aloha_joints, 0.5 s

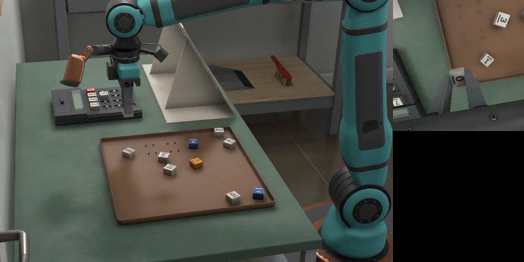R joints 6 2 101 0 77 -10, 675 -68 107, 0 1 -100, -6 100 1, 22. Base. Camera 821 1364 791, -19 -86 -46, -98 21 2
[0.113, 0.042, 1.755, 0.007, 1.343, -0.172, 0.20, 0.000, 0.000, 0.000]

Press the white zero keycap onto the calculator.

[0.184, 0.041, 1.757, 0.002, 1.342, 0.188, 0.00, 0.000, 0.000, 0.000]
